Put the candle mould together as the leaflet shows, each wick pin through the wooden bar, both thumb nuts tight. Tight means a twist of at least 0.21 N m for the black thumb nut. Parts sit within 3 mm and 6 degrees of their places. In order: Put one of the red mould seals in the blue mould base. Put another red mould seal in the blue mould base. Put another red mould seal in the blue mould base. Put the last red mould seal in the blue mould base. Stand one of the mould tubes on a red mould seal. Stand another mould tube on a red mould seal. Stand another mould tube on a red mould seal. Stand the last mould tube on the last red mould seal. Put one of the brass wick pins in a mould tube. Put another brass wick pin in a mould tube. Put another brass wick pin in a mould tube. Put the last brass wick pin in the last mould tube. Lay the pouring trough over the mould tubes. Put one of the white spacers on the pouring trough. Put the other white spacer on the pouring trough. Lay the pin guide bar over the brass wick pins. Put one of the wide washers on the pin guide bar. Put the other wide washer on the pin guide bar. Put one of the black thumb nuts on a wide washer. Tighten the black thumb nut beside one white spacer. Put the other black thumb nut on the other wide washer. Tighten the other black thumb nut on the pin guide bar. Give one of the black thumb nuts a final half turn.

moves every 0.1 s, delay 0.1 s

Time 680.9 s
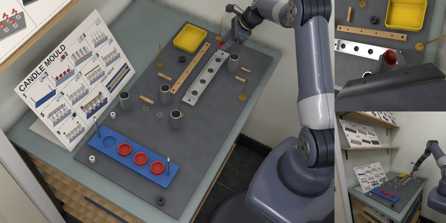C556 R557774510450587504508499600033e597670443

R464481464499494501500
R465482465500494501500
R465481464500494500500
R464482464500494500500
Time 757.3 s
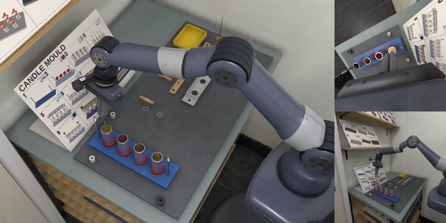C556 R454744407483596479421500562002e541666392

R501519500
R502520500
R502521500
R501521500
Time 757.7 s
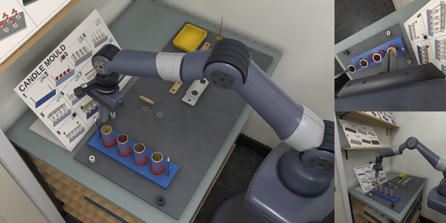C556 R454753407483596479421500562002e539668393

R502520500
R502518500
R502513500
R501508500
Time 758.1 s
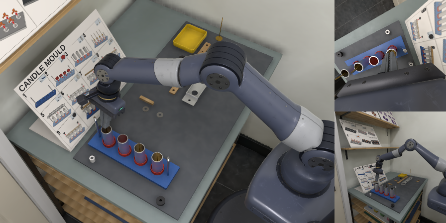C556 R454761407483596479421500562002e537671393

hold
hold
hold
R502499501500500500510
hold
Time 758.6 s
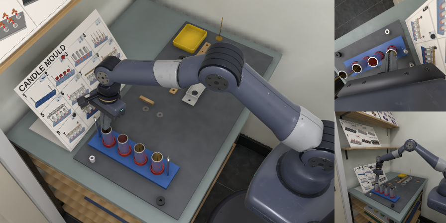C556 R454763407483596479421500562002e536672394

hold
R501499500
hold
hold
R501494500
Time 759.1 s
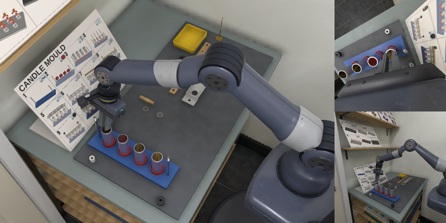C556 R454763407483596479421500562012e536672394

R502488500
R504480504500501500500
R509476509500503500512
R518482522500507500500
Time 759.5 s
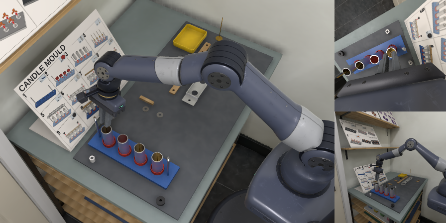C556 R455757408483596479422500563012e538670394

R528492533500511500500
R533499540500514500500
R535500542500515500500
R535500542500515500500
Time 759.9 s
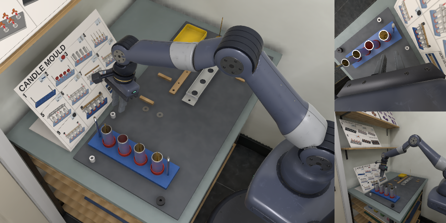C556 R466754422480596482434500575024e545663398

R536500542500515500500
R535500542500515500500
R535500542501514500500
R535501542501515500500
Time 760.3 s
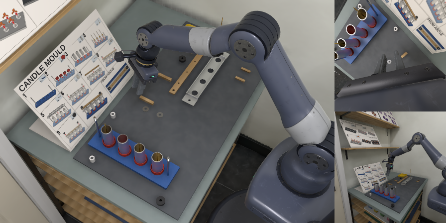C556 R481755441476596487453500588024e554658405

R535500542500515500500
R535500542500515499500
R536501543500515499500
R535501541500514500500
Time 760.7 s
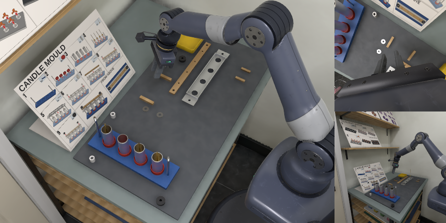C556 R495755459474596493473500596024e562656412

R536500542501514500500
R535500542501515500500
R534500542500515500500
R535501542500515500500
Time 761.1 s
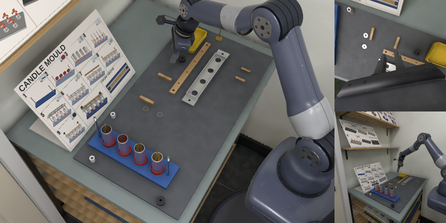C556 R510756478473596499495500600024e569657419

R535500542501515500500
R536500542501515500500
R535501541500514499500
R535501542500514499500
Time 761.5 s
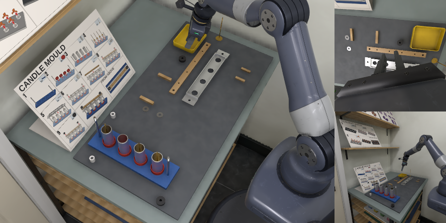C556 R525756496474596505517500598024e575660427

R535500541500515500500
R536500542501515500500
R536500541501515500500
R535501541500515500500
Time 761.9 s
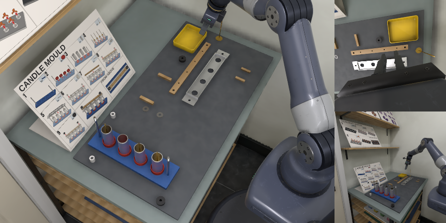C556 R540757515476596510538500592024e581666436

R534500541500514500500
R533500539501513500500
R530500534501513500500
R522500525501510500500
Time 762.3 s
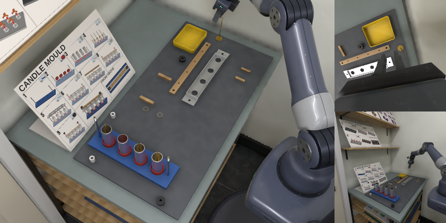C556 R554757532478596515557501582024e587675445

R513500515501506500500
R506499506
hold
hold
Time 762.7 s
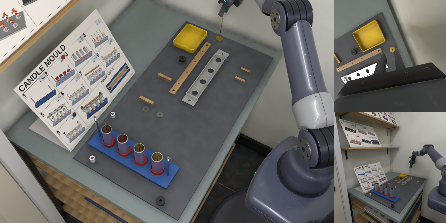C556 R559757539479596517563500578024e590681449

hold
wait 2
R499499498
hold
hold
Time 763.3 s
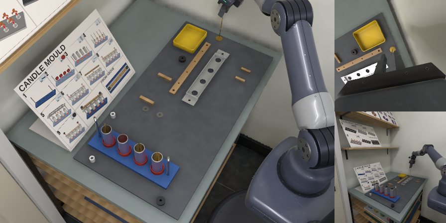C556 R559757538479596517563500578024e590681449

hold
R501505499
R501512500
R501516500
R501515499
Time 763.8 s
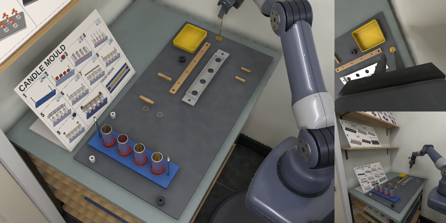C556 R559760538479596517563500578024e590682449

R501513498
R501510499
R500506499
hold
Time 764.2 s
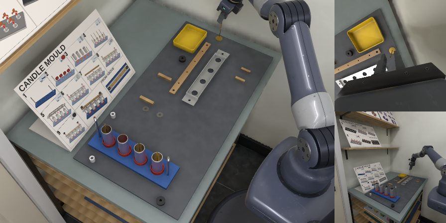C556 R559766538479596517563500578024e590684450

hold
R501498499500500500476
hold
hold
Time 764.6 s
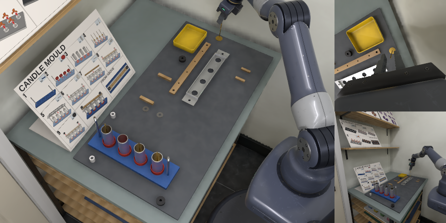C556 R559766538479596517563500578021e589685450

hold
hold
hold
hold
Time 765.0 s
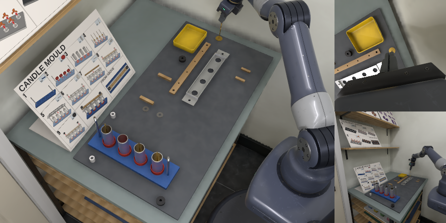C556 R559766538479596517563500578002e589685450

hold
R500495499
R499489498
R497480494500499500500
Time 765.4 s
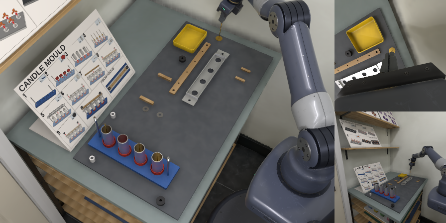C556 R559766538479596517563500578001e589685450

R493475487500497500500
R484477474500494500500
R476482463500492500500
R471485457500491500500
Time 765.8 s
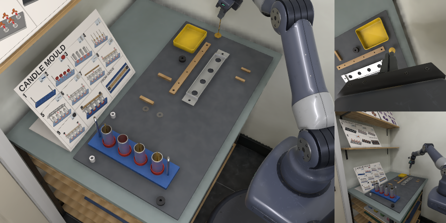C556 R555757533478596516559500580002e588676446

R471486455500491500500
R471486454499490500500
R471485455499490500500
R471486456499490500500
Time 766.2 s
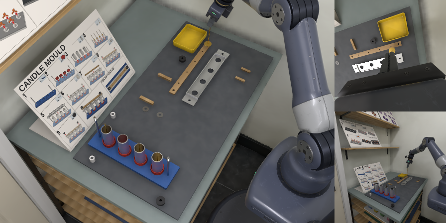C556 R543752514477596513548500588002e584662434

R471486455500490500500
R472487455500490500500
R472487455500490500500
R471488455499490500500
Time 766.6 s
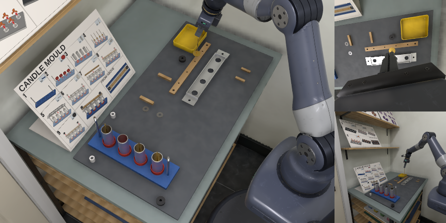C556 R530746495475596510534499594002e580653422

R470489455499491500500
R471490455500491500500
R471491455500490500500
R471492454499490501500
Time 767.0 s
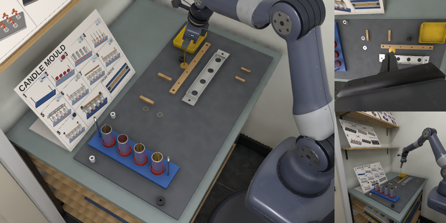C556 R518742475475597506521499598002e577647412

R471493454499490501500
R471494455500490500500
R471495454500490500500
R471497454499490500500
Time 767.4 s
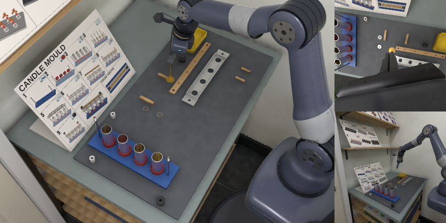C556 R505739456474596502506499600002e574644403

R471497455499490500500
R471498455500490501500
R471499455500490501500
R471499454499490500500
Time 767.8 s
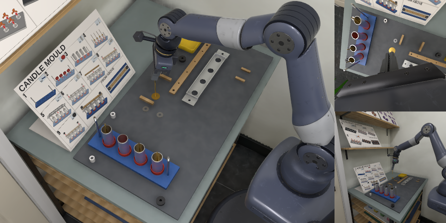C556 R492738436474597498491500600002e569644395

R471499455499490500500
R472500455500490501500
R472499455500490501500
R473499458500491500500
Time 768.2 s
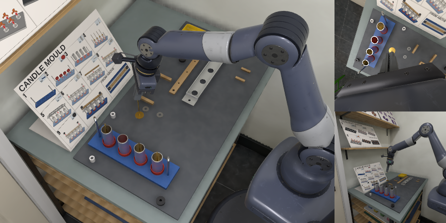C556 R479738416475597494476500597002e563645389

R476499463499492500500
R483499472499494501500
R490499482500496501500
R497499492
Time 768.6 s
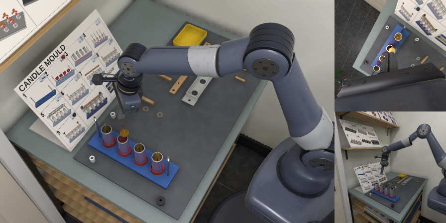C556 R469738400476597490465500593002e557648384

R500499498500499500500
hold
hold
hold
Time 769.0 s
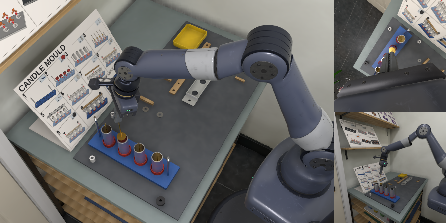C556 R468738398476596490463500593002e556649383

hold
R502499501
R503499502
hold
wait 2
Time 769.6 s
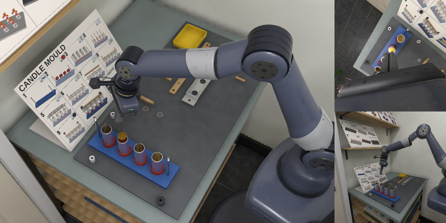C556 R468738399476596490463500593002e556648384

R501500500
R502502500
R502504500
R502505501
R501506501
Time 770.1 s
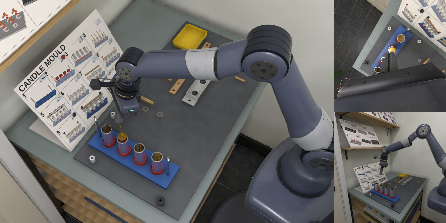C556 R468740399476596490462500593002e556649384

R501505500
R502505500
R502505500
R501505500
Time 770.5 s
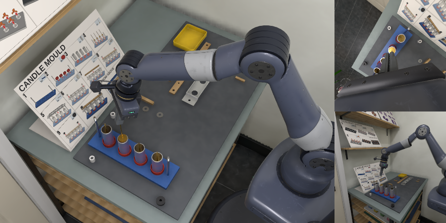C556 R468742399476597490463500593002e555649384

R501503500
hold
hold
R502500500
R501506500
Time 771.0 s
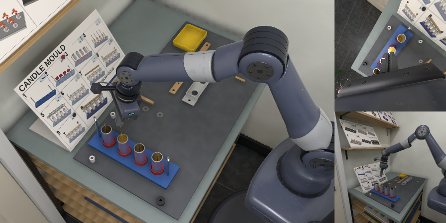C556 R468744399476596490463500593002e555650384

R501513500
R501518500
R502521500
R502522500
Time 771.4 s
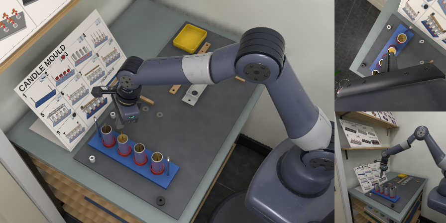C556 R468749399476596490463500593002e553651384

R501521501
R501520501
R502518500
R502513500
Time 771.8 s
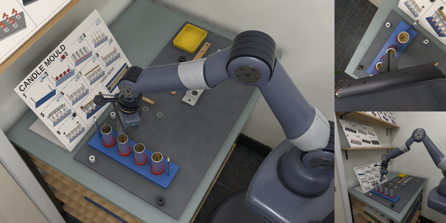C556 R468758399476596490463500593002e549655386

R501508500
hold
hold
hold
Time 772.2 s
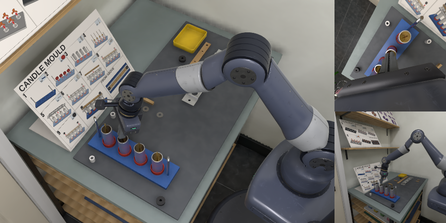C556 R468763399476597490463500593002e547656386

R502499500500500500510
hold
hold
R501499501
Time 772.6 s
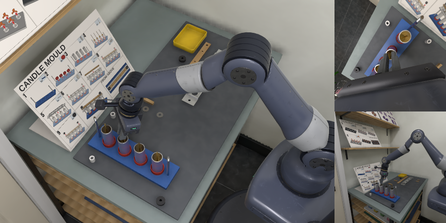C556 R468763399476597490463500593012e548656386

hold
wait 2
R501495500
R502489500
R504481503500499500500
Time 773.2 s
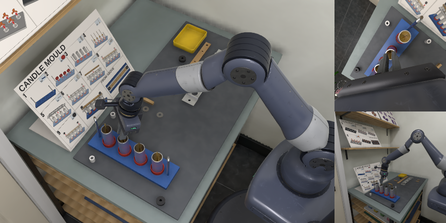C556 R468762399476597490463500593012e548656386

R509478509500498500540
R519489520500496499540
R528503529501494498540
R534511536501492497540
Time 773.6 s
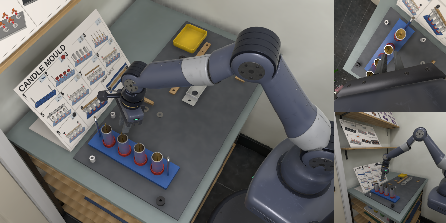C556 R472756403477597490460500591025e552653387

R535512538502492497534
R536513538502492497500
R536513538502491497500
R535513537502492497500
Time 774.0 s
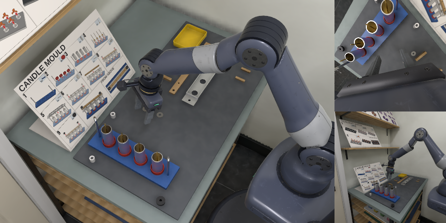C556 R486761419482598490449500586061e556652395

R535513537502492497500
R535513538502492497500
R536513538503492497500
R536513538503492497500
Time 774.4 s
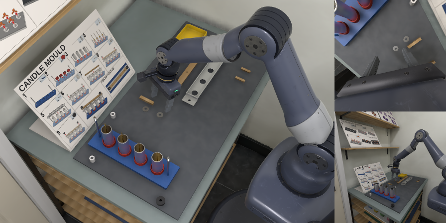C556 R501767435487599490439500579068e559654404

R536513538503492497500
R535513538502492497500
R535513538503491497500
R535513539503491497500
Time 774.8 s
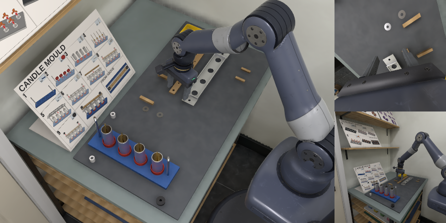C556 R516773452492599493429500571068e563656414

R535513538503492498500
R536513539503492498500
R535513538503492498500
R531512535503493498500
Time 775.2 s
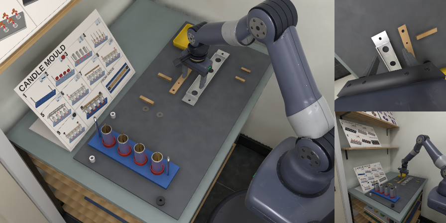C556 R531779469496600496421500561068e568661424

R528510531503493498500
R521507522502495499500
R514504514502497499500
R507502506
